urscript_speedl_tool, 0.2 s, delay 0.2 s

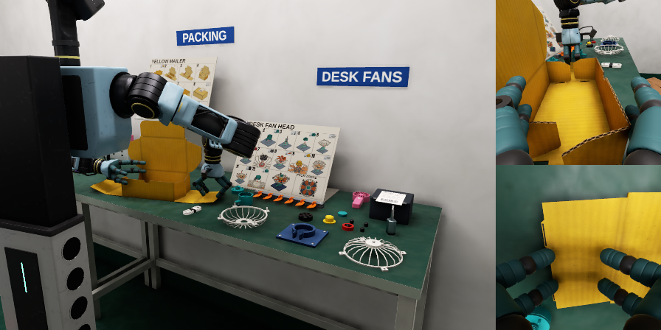R -133 445 1295, -3 100 1, -96 -3 27, 42, tips 19 -30 114, 19 28 113, -19 28 113, -19 -30 114. L -445 368 1359, 96 9 -27, -27 8 -96, 112, tips 19 66 131, 19 -66 131, -19 -65 131, -19 66 131. Base. Camera 455, 0 24 97, 100 0 0

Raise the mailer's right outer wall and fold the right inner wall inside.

speedl(in_tool([0.000, 0.031, -0.051, 0.48, 0.01, -0.02]), a=5) # right
rq_move(164) # right
set_thumb([0.000, 0.000, 0.000]) # right
set_index([0.000, 0.000, 0.000]) # right
set_middle([0.000, 0.000, 0.000]) # right
set_ring([0.000, 0.004, -0.005]) # right
speedl(in_tool([0.000, 0.000, 0.000, 0.00, 0.00, 0.00]), a=5) # left
rq_move(0) # left
set_thumb([0.000, 0.000, 0.000]) # left
set_index([0.000, 0.000, 0.000]) # left
set_middle([0.000, 0.000, 0.000]) # left
set_ring([0.000, 0.000, 0.000]) # left
set_base([0.000, 0.000, 0.00])
